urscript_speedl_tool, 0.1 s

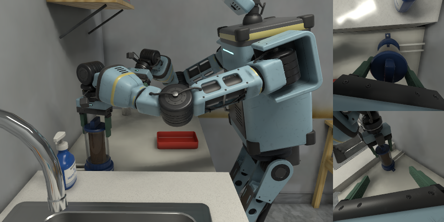R -157 273 1004, -42 62 -67, -84 1 54, 110. L -241 364 836, 0 100 1, -96 0 29, 80. Base. Camera 1369, 0 32 95, 100 -1 0

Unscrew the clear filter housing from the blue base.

speedl(in_tool([0.000, 0.000, 0.000, 0.00, 0.00, 0.00]), a=5) # right
rq_move(0) # right
speedl(in_tool([-0.005, 0.000, -0.004, -0.02, -0.01, -1.98]), a=5) # left
rq_move(93) # left
set_base([0.000, 0.000, 0.00])
